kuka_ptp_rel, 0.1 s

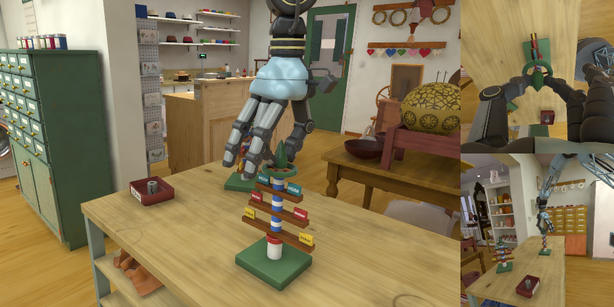R joints 37 39 -26 94 21 52 143, 466 -586 250, 1 0 -100, -82 57 0, 21, tips 0 -23 175, 30 94 177, 0 21 178, -30 97 176. Torso joints 632. Camera -91 -700 431, 89 34 -31, 37 -93 1

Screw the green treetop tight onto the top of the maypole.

PTP_REL {A1 0.02, A2 0.11, A3 -0.04, A4 -0.02, A5 0.15, A6 -0.03, A7 0.29}
GRIP(7.1)
SET_thumb({thumb_x 0.0, thumb_y -6.0, thumb_z 2.0})
SET_middle({middle_x 0.0, middle_y 10.0, middle_z 4.0})
